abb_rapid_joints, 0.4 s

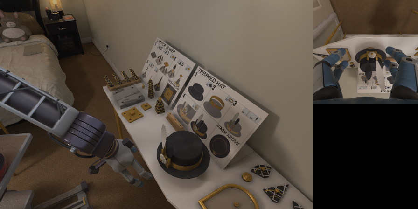R joints 17 26 97 27 40 -151, 945 -115 203, 40 19 -89, -43 90 0, 95, tips 18 -55 147, 18 56 147, -18 55 147, -18 -55 147. Torso joints 334. Base. Camera 989 -468 764, 5 76 -65, 100 -8 -1
MoveAbsJ [16.8,26.2,96.5,27.4,40.2,-150.7], vmax, fine, tool0;
g_MoveTo 95.4;
Set_thumb [18.4,-55.5,146.7];
Set_index [18.4,55.9,146.8];
Set_middle [-18.4,55.4,146.7];
Set_ring [-18.4,-55.2,146.9];
Set_torso [333.9];
Set_base [0.0,0.0,0.0];

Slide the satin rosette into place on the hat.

Stop;
